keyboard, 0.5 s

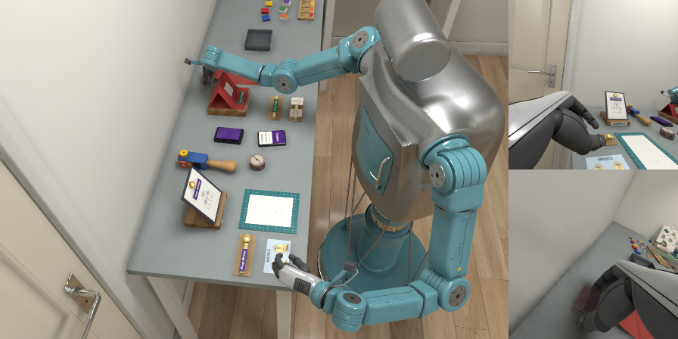R -246 1137 1379, -29 96 6, 18 0 98, 27, tips 15 17 125, 15 75 126, 6 43 74. L 32 1033 521, -18 54 82, 96 29 2, 6, tips 15 -32 125, 16 -62 125, 6 -44 75. Base. Camera 1157, -4 78 62, 100 5 0

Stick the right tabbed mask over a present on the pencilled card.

R> a1 r20 x17 thumb 1 13 -2 index 2 -12 -3 middle 0 0 -4 L> x1
